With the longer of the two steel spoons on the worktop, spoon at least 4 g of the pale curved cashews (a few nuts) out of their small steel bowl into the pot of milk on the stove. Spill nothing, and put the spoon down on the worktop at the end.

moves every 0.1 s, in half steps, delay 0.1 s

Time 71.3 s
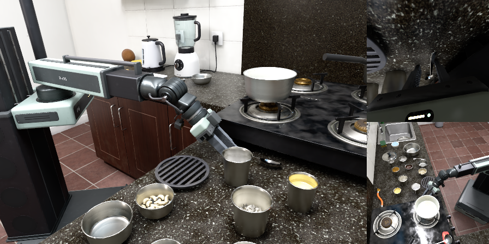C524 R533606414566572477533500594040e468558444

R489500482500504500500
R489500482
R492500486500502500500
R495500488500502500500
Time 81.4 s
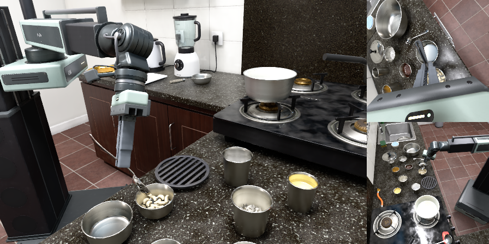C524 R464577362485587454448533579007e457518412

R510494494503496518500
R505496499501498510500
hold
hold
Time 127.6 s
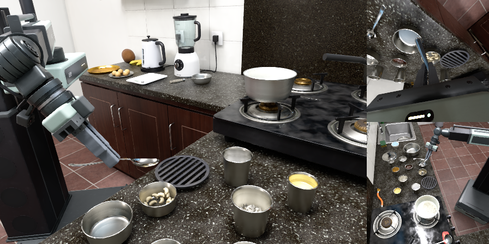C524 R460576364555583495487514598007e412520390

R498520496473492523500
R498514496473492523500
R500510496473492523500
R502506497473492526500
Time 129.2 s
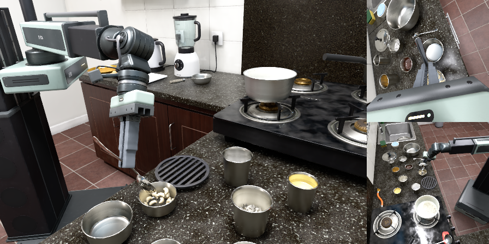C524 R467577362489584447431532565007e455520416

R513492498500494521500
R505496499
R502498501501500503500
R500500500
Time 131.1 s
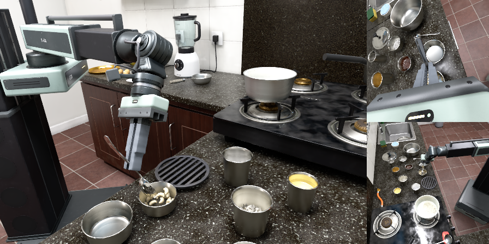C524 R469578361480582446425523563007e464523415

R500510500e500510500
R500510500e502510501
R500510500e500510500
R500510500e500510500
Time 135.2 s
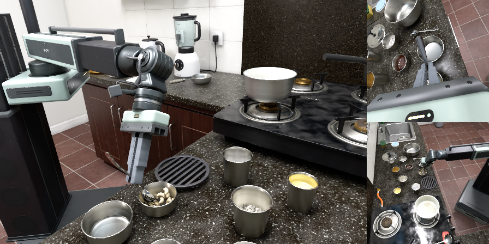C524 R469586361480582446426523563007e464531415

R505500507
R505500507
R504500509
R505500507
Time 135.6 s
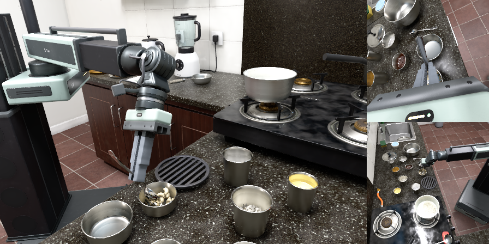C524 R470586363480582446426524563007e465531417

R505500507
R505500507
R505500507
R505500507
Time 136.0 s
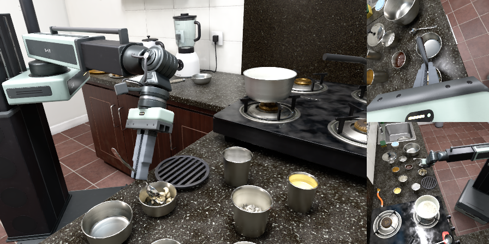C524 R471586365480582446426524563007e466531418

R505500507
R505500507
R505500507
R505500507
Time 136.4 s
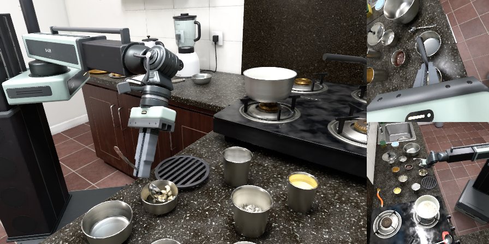C524 R472586366480582446426523563007e467531420

R505500507502498501500
R503500506
R504500505
R504502505
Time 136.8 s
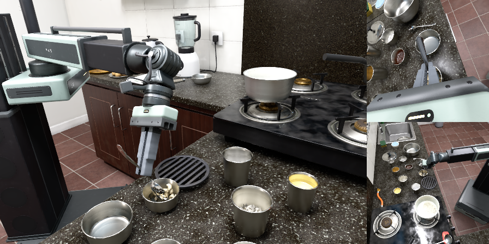C524 R473586368480582446425523563007e468531421

R504502505
R504502505
R502502504501500498500
R495504504501504491500
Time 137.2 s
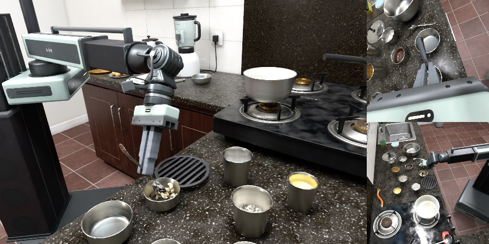C524 R474586369480582446426523563007e468531422

R491506504498506483500
R486504504498506480500
R486504504499506478500
R486508504502508473500
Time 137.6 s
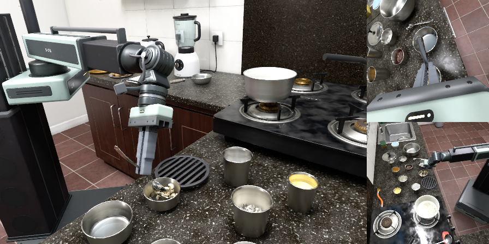C524 R472587370487583446431531565007e462531423

R484510500506510469500
R482512499509510468500
R485514498514510469500
R487514499517510471500
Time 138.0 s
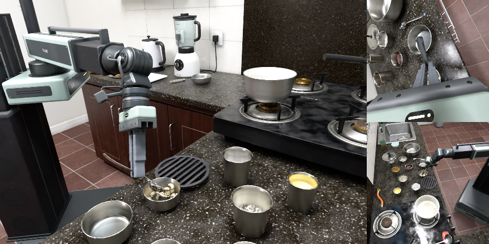C524 R469589370502586449444543571007e450531422

R489514498520508473500
R490512497523506476500
R494512494524504479500
R496510495524502482500
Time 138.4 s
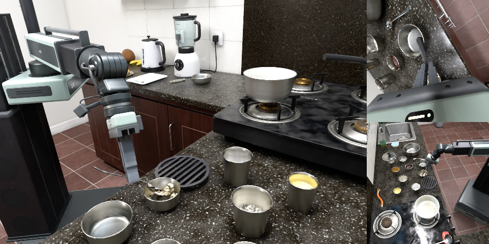C524 R466592369518591462458542580007e439531415

R497508494525498484500
R497508489526494487500
R499506486526490492500
R503504483528486495500
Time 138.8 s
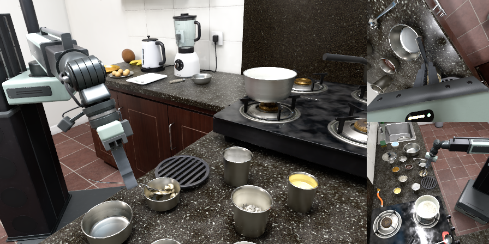C524 R465594368529594480461530587007e433532402

R504500481528480495500
R504496481526482494500
R501490487526488492500
R492484493521502487500
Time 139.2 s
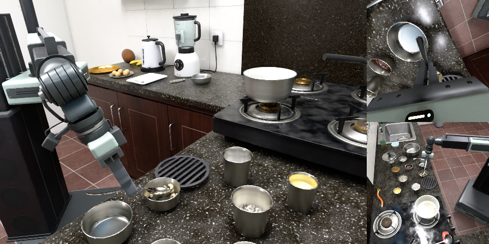C524 R466595364534594504451514586007e432531384

R485478498520516481500
R486478501516520484500
R488482500511516488500
R491486499510514490500
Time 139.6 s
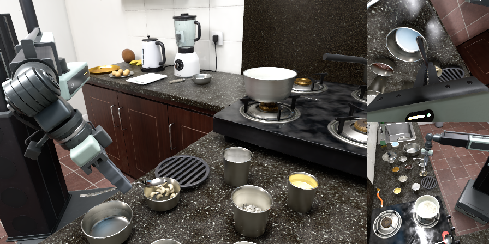C524 R464591363545588514459506591007e423531376

R491484499510516490500
R490482501511518488500
R490478506514522487500
R491480508514522487500
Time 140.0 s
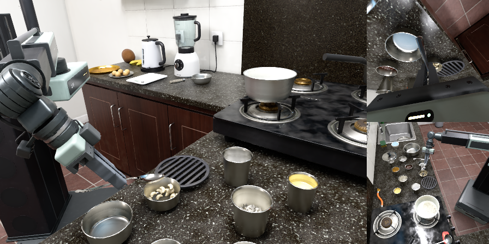C524 R462587363554583515471501596007e416531376

R493482508512520491500
R495488504507512495500
hold
hold
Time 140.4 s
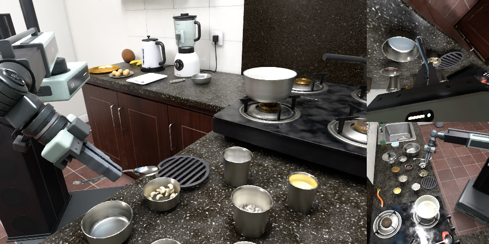C524 R460583365561578514484495599007e410531379

R500500500500500500500
R500490500e500490500
R500474500e500474500
R500460500e500462500
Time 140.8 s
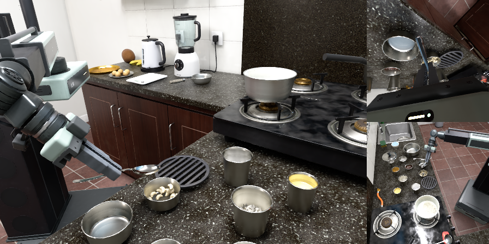C524 R460582365561578514484494599007e410531379

R500456500e500458500
R502466501e500466500
R502482501e500484500
R500496500
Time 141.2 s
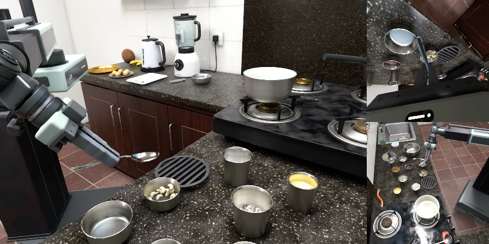C524 R460574365561578514484494599007e410522379

hold
hold
hold
R500508504495504504500
R499514509489508507500
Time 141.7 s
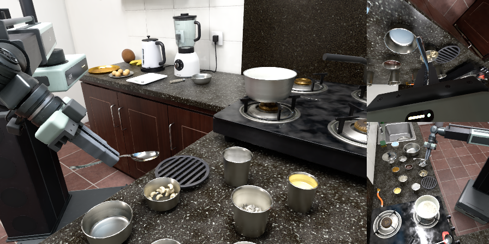C524 R460574365561578514485495599007e410522379

R499520513481512512500
R498524515477514517500
R502522517473512519500
R502518513470508520500
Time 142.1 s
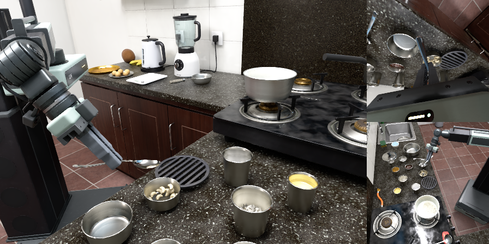C524 R460579368553585496493508599007e414522391

R501512510470506520500
R503508511473506519500
R504504509472504521500
R503500506472500521500
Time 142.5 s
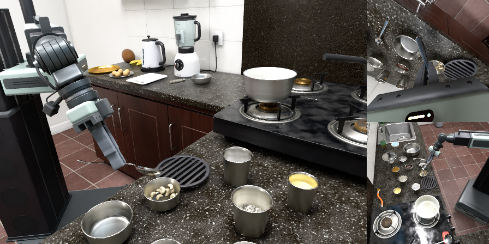C524 R461581370539588475495529596007e421522407

R503496502474496522500
R503496499475494523500
R505496496478492526500
R506496494481488528500
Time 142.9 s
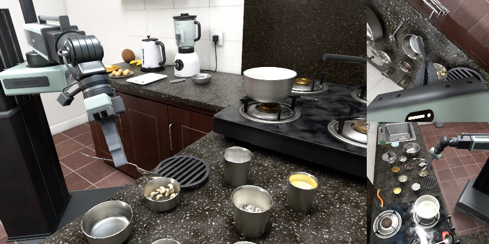C524 R461581370525588459485546588007e429522418

R505498491486486529500
R505496491487486530500
R508494493487486530500
R510494494489488531500
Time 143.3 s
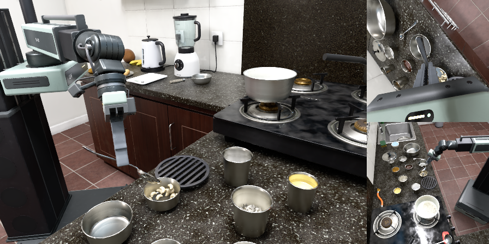C524 R463580369510586451466550580007e438522421

R513494494491488532500
R513492494493488533500
R515490495495488532500
R517490494498488531500
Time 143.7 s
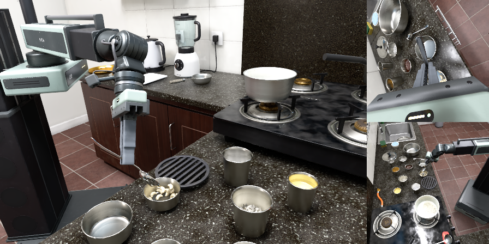C524 R465578367494584445447544573007e450522422

R519490495502490533500
R517488494502492533500
R515490495503492527500
R512492495502494520500
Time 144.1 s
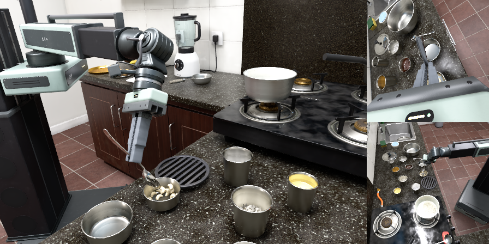C524 R469576366478581445433528568007e464522420

hold
hold
hold
R500500500500500500500
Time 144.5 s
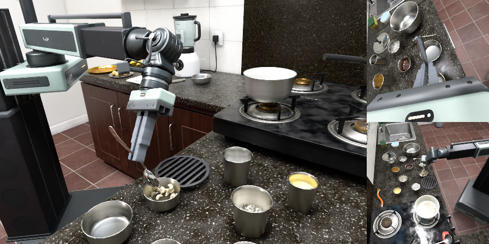C524 R470575365474580445430523567007e469522419

hold
R500502500
hold
R500504500
R500504500
R500506500
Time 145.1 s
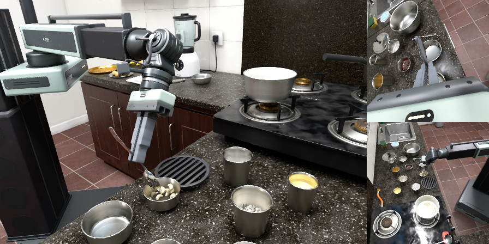C524 R470576365474580445430523567007e469523419

R500506500
R500506500
R500508500
R500510500
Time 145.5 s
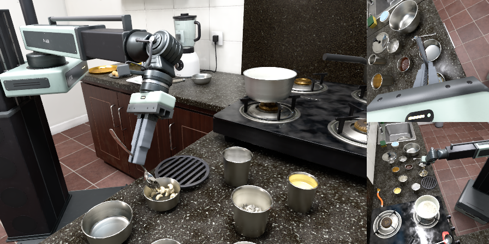C524 R470577365474580445430523567007e469524419

R500508500
R499508502
R499508502
R500510500
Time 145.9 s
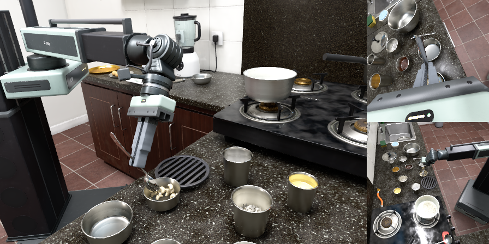C524 R470579366474580445430523567007e469526419

R500510500
R500510500
R500510500
R500510500
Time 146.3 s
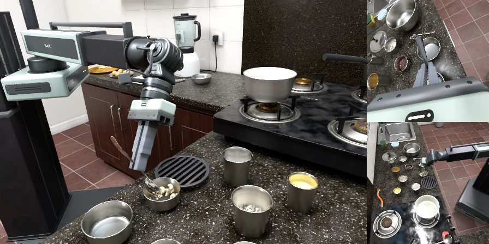C524 R470581366474580445430523567007e469528419

R500510500
R500510500
R500510500
R500508500
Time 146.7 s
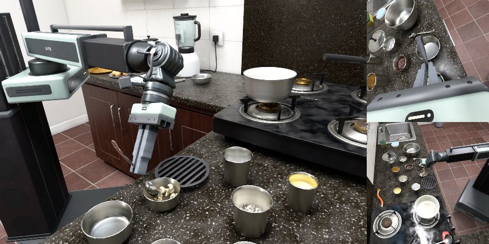C524 R470584366474580445430523567007e469530419

R500508500
R500508500
R500508500
R500508500
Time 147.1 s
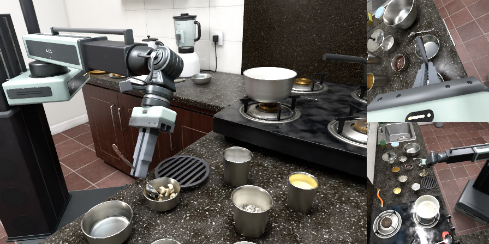C524 R470586366474580445430523567007e469532419

R500500500e500498500
hold
hold
R500498500
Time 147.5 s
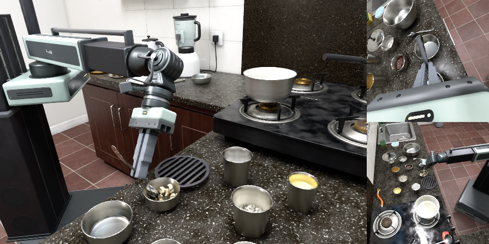C524 R470586365474580445430523567007e469533419

hold
hold
hold
R498500496
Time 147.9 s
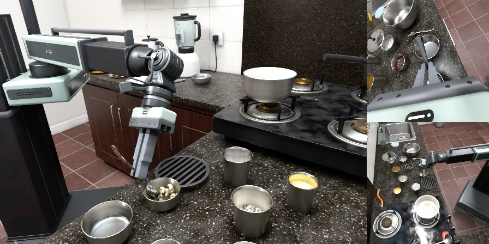C524 R470586365474579445430523567007e469533419

R495500493
R493500489
R491498488
R488498484
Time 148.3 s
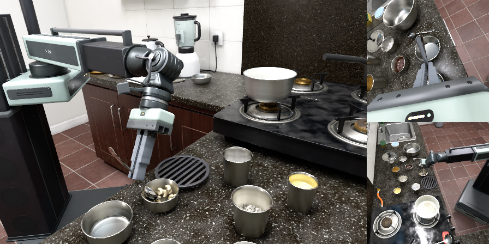C524 R469586364474580445430523567007e468533418

R487498483
R490500485
R493498489
hold
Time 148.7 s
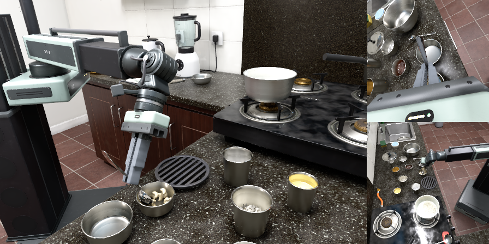C524 R467586360474580445430523567007e466533415

R498498499
hold
R500500500
hold
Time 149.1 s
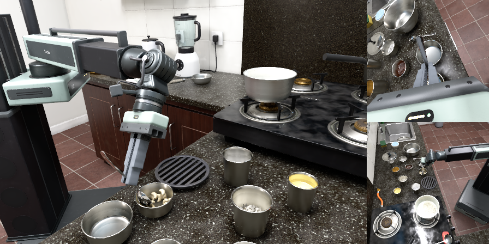C524 R466586360474579445430523567007e466533414

hold
hold
hold
hold
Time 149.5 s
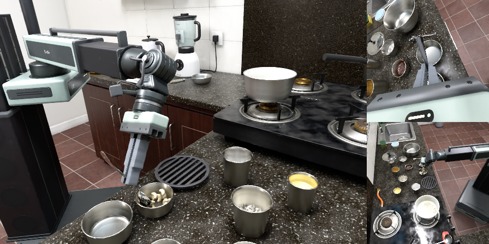C524 R466586360474580445430523567007e466533414

hold
R500500500
R500502500
hold
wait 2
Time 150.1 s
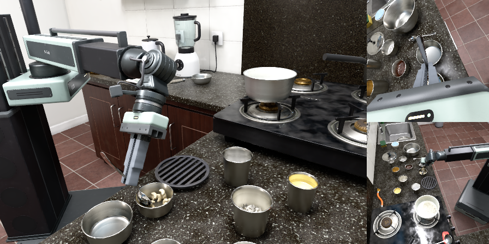C524 R466586360474579445430524567007e466533414

hold
R502500504
R505502507
R507502508502502501500
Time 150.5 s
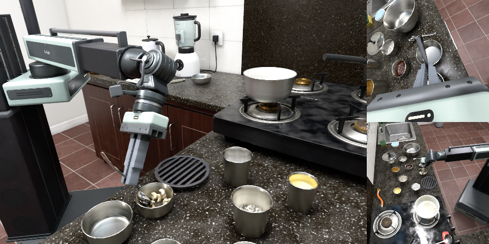C524 R467586360474579445430524567007e466533415

R508502507
R509502508502500501500
R508502507502498501500
R506502506
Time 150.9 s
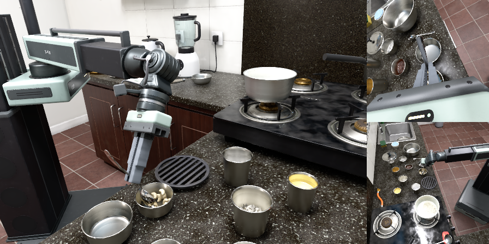C524 R468586362473580446430523568007e468533416

R506502506
R507502508502500501500
R507502508
R506502506
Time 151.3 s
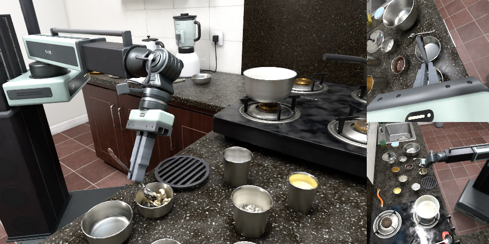C524 R469586363474580446430523568007e469533417

R506502506
R506502506
R507502508503498502500
R505502507
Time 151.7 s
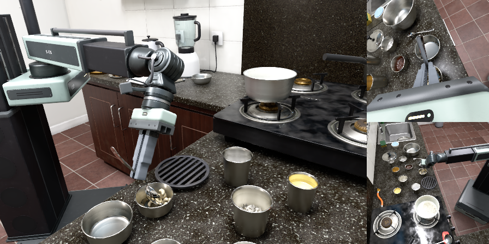C524 R470586365473580446430523568007e470533418

R505502507502500501500
R506502506
R506502506
R506502506
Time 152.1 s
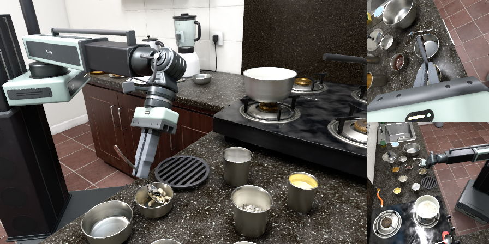C524 R471586366473579446430522567007e471533419

R506502506
R506502506
R506502506
R504502505
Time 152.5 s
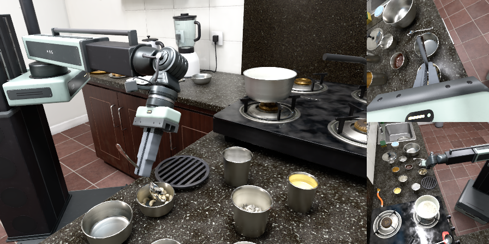C524 R472586367473579446430522567007e472533420

R504502505
R505502507
hold
R502502504
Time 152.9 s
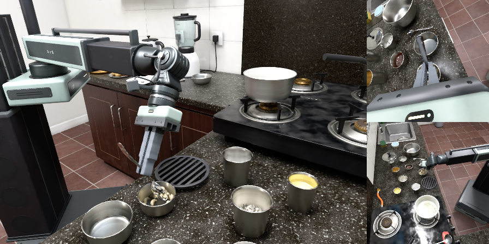C524 R473586368473579446430522568007e472533421

hold
hold
hold
hold
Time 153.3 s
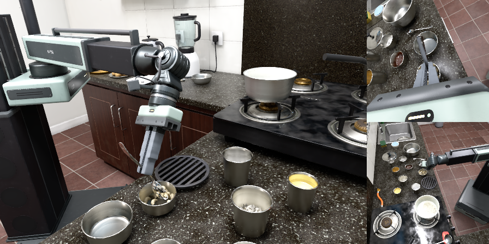C524 R473586369473579446430522568007e473533422

hold
hold
hold
hold
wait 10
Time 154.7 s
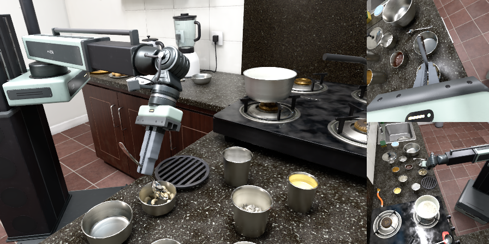C524 R473586369473580446430522568007e473533422

hold
hold
hold
hold
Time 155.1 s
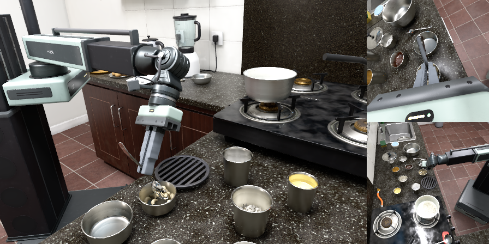C524 R473586369473580446430522568007e473533422

hold
hold
hold
hold
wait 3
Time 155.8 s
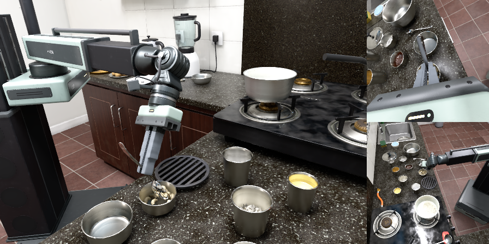C524 R473586369473580446430522568007e473533422

hold
hold
hold
hold
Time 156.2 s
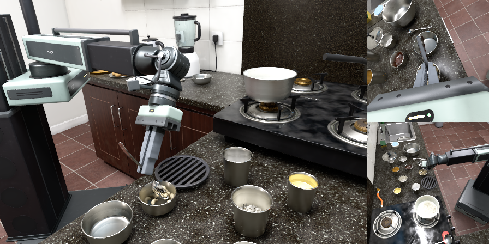C524 R473586369473580446430522568007e473533422

hold
hold
hold
hold
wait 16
